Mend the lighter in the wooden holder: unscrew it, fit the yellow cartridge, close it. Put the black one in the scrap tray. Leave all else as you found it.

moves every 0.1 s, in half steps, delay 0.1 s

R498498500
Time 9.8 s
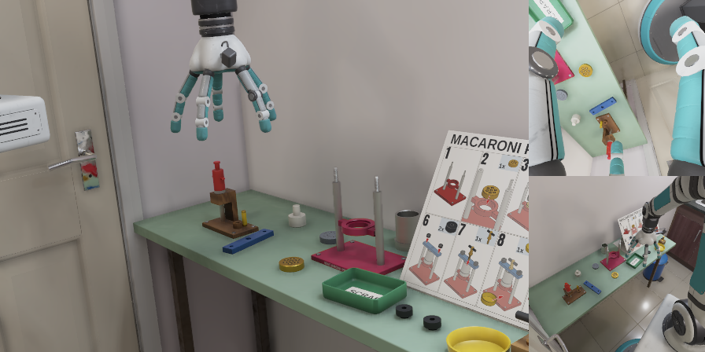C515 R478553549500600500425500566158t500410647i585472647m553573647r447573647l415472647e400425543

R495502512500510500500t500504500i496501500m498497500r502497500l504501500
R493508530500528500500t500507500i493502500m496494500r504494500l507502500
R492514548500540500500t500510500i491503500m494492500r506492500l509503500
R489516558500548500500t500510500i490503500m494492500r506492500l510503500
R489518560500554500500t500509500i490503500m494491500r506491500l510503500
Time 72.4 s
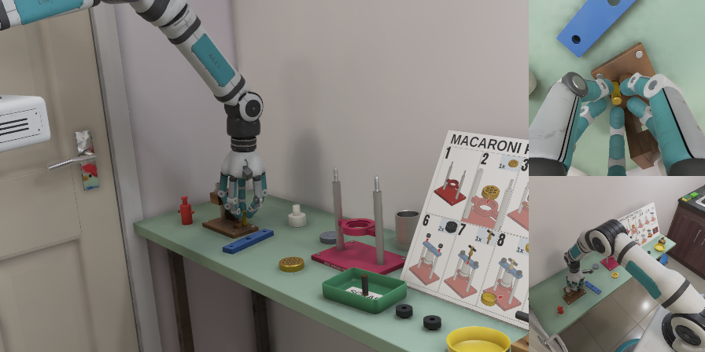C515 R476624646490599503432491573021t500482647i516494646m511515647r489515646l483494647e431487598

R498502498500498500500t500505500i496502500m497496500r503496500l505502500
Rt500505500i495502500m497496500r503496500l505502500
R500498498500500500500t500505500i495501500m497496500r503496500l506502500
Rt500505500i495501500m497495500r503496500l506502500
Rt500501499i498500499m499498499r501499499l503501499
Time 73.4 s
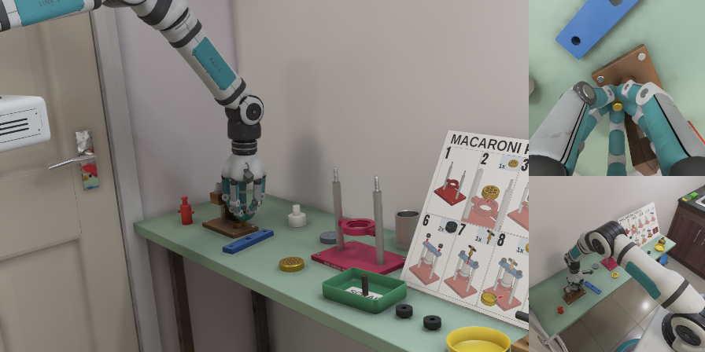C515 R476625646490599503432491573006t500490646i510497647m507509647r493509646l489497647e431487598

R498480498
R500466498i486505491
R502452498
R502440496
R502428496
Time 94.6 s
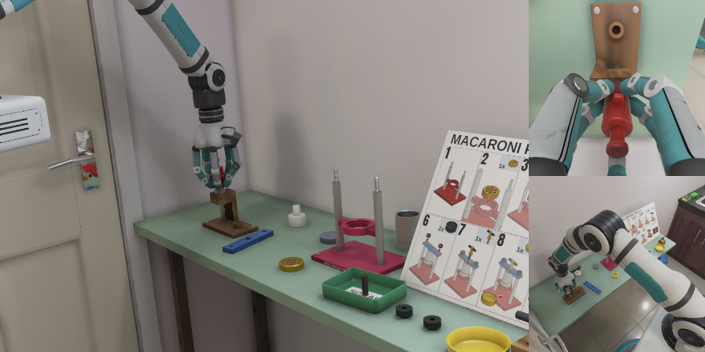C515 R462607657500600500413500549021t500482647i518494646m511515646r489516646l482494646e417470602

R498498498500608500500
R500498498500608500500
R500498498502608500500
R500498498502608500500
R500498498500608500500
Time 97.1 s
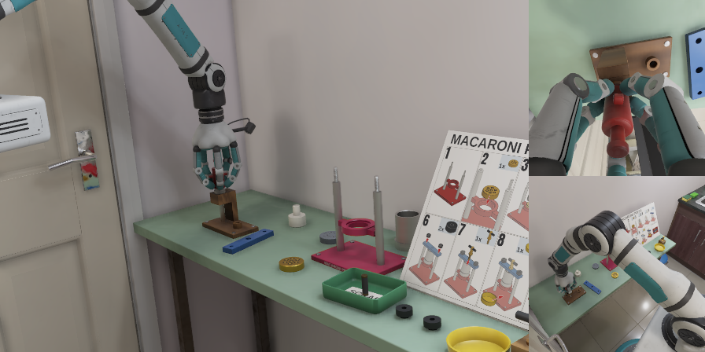C515 R462607657500600500454500411024t500480647i519493647m512516647r489516647l481494647e417470602

Rt500500499i500500499m500501499l500500499
Rt500499499i501500499m501501499r499501499l499500499
R500498496500472500500t500494499i505498499m503504499r497504499l495498499
R500498496500430500500t500490500i509497500m505507500r494508500l490497500
R500498498500402500500l491497500
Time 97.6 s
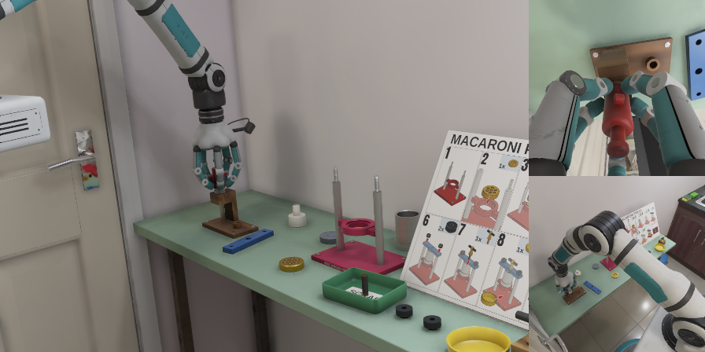C515 R462608657500600500462500407028t500478646i521493646m513518646r487518646l479493646e417470603

R500498498500394500500i505499501r497504501l495498501
R500498498500394500500t500499500
R500496496500392502500
R500496496500392502500
R500498498500392500500
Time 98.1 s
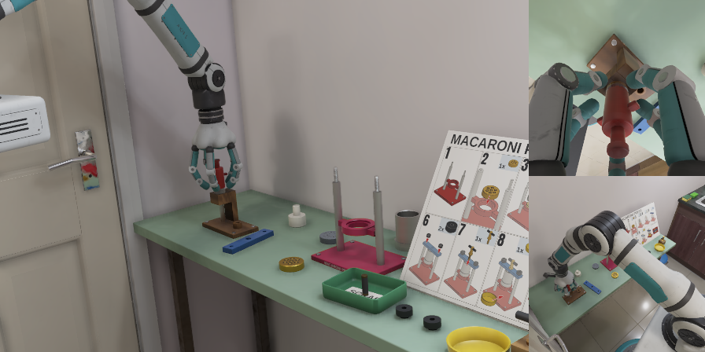C515 R462607657500600500553500415044t500470646i529491647m517524646r483525647l472490647e417470602

R498500498500392500500
R498498498500392500500
R500498498500394500500
R500498498500394500500
R500498496500392500500
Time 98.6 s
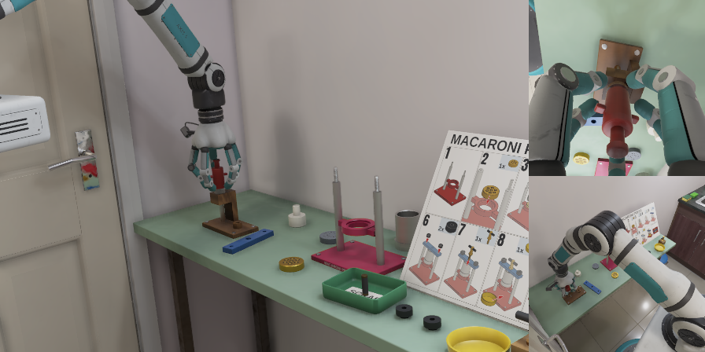C515 R462607657501600500600499499044t500470646i529491647m517524646r483524647l472490647e417470602

R500498496500392500500
R500498498500392500500
R500498498500392500500
R500498498500394500500
R500498498500394500500
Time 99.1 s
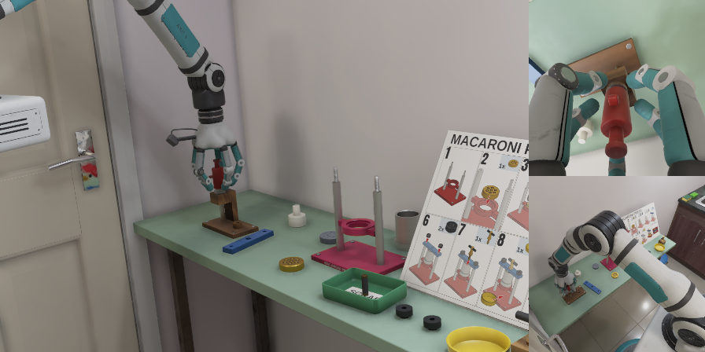C515 R462608657500600500547500588044t500470646i529491647m517524646r483524647l472490647e417470602

R500498498498392500500
R500498496498392500500
R500498496500392500500
R500498496500392500500
R500498498500392500500
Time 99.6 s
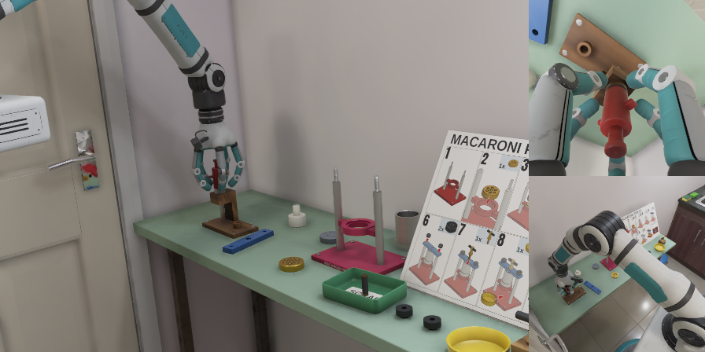C515 R462608657500600500461500592044t500470646i529491647m517524646r483524647l472490647e417470602

R500498498500394500500
R500498498500394500500
R500498498500392500500t500503500i496501500m499498500r502497500l503501500
R500498498500392500500t500505500i495501500m498496500r503496500l505502500
R500498496500392500500i494501500r503496500l505502500
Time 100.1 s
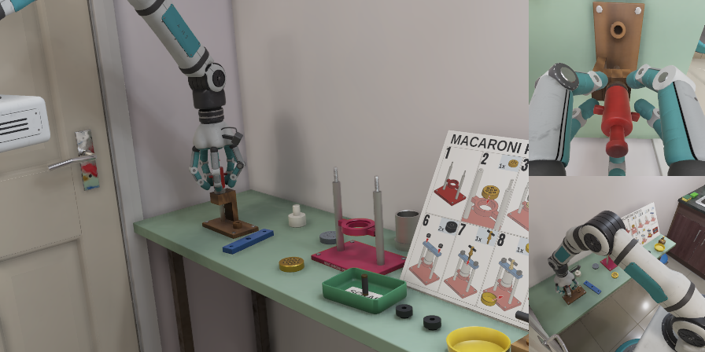C515 R462608657500600500400500507042t500471646i527491647m517524646r483523647l473491647e417470602

R500498496500392500500t500505500i494502500m497496500r503495500l505502500
R500496498500406500500t500505500i494502500m497496500r503495500l505502500
R498496498500446500500t500505500i494502500m497496500r503495500l506502500
R498498498500482500500t500505500i494502500m497496500r503495500l506502500
Rt500505500i498501499m497496500r503495499l506502499
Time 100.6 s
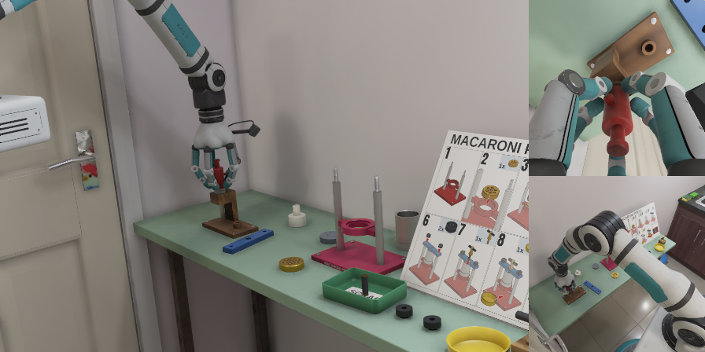C515 R462607657500600500421500439028t500478647i520493647m514518647r487517647l479493647e417470602

Rt500499500m497496500r501499500l501500499
R500500496500510500500t500504498i492503496m497496498r504495497l507502497
R500500496500534500500t500510495i483505492m492490493r509488492l515505492
R500500498500562500500t500516492i477508487m488484488r513482487l522507487
R500498496502586500500t500515491i477508486m488484487r513482486l523507486
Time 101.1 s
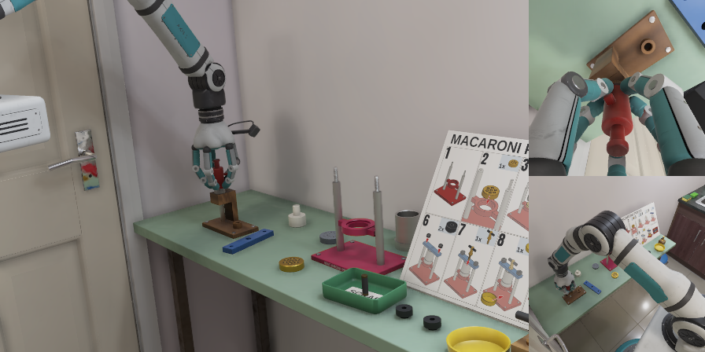C515 R462607657500600500412500452022t500481646i519494647m511515647r489515647l482494647e417470603

R500498496502600500500r512481487
R498498496500606500500t500514492
R498498498500608500500
R498498498500608500500m489484489l521508487
R500498498500608500500
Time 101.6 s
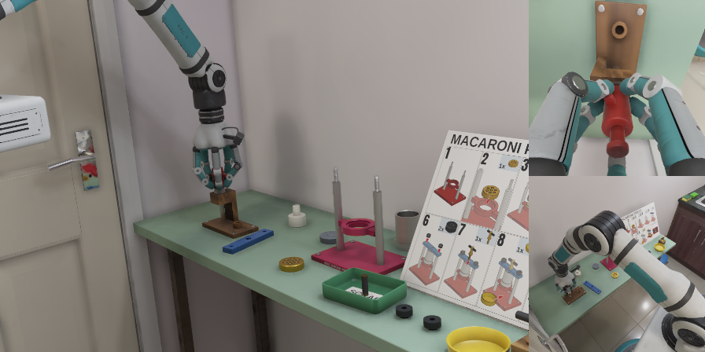C515 R462608657500600500406500533021t500481646i518494647m511515646r489515646l483494647e417470602

R500498498500608500500
R498498496500610500500
R498498496500610500500
R500498498500608500500
R500498498500608500500
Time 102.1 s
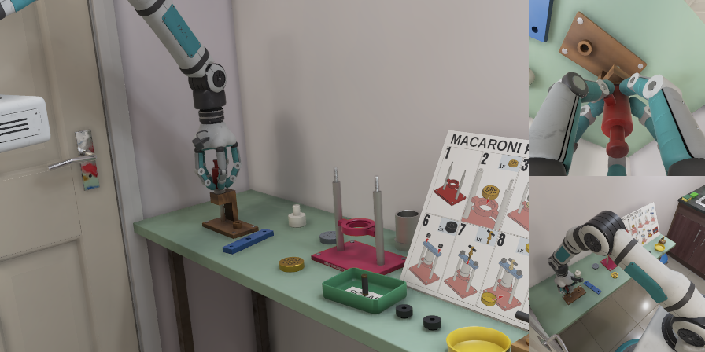C515 R462608657500600500477500597021t500481646i518494647m511515646r489515646l482494647e417470602

R498498498500608500500
R498498498500608500500
R500498498500608500500
R500498496500608500500i478507487m490483489r512481487l522508486
R500498496500608500500
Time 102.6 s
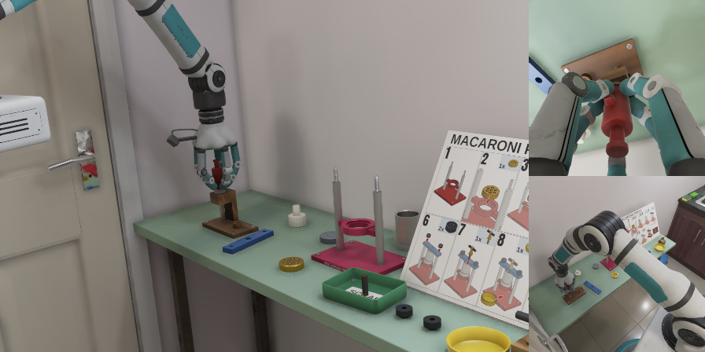C515 R462608657500600500576500565021t500481646i518494647m511515646r489515646l482494647e417470603

R500498498500608500500
R500498498500608500500
R500498498502608500500
R500498496502608500500
R500498496500608500500
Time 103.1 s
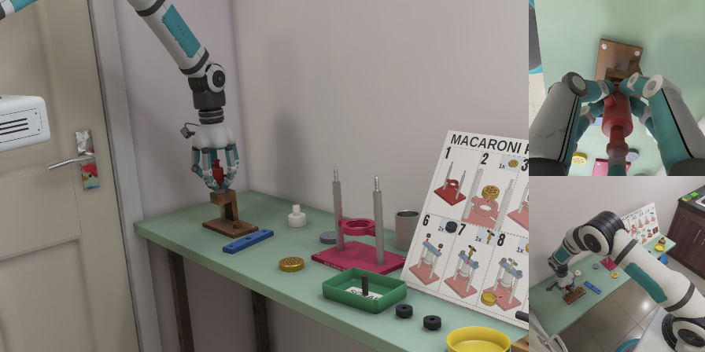C515 R462608657500600500598500481021t500481646i518494647m511515646r489515646l483494647e417470603

R498498498500608500500
R498498498500608500500
R500498498502608500500
R500498496502610500500i478509487m489483488r511480487
R500498496500610500500
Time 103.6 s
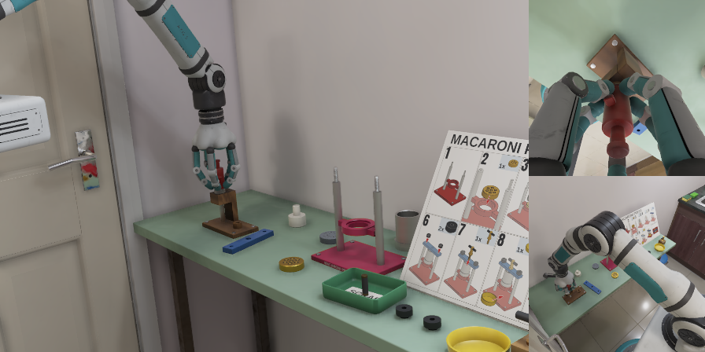C515 R462608657500600500537500407021t500481646i518493647m511515646r490515646l483494647e417470603

R500498498500608500500
R500498498500594500500t500509496i485506492m493489493r507487492l514506492
R500498498502556500500t500502499i496501498m498497498r502497498l504501498
Rt500499500i500499500m501500500r500501500l499500500
Ri500499500
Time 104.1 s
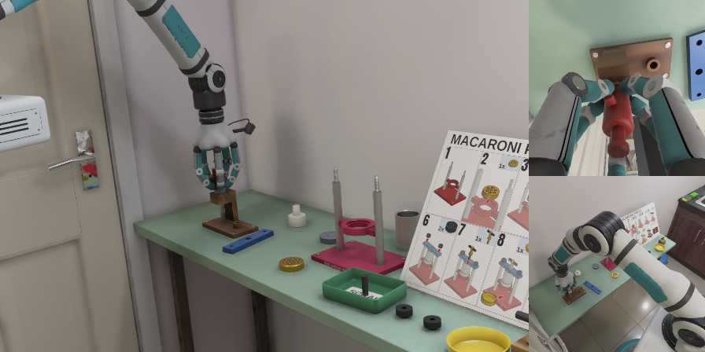C515 R462608657500600500456500410022t500481646i519494647m512516646r489516647l482494647e417470603

R500498496500498500500t500499500i501500500m500500499r499500500
Rm500501500r499500500l500500499
R500498498500486500500t500497499i503499499m502503499r498502499l497499499
R498498498500448500500t500492499i509497499m505506500r495507499l491497499
R498498498500412500500t500491500i509497499m505507500r494508499l489497499
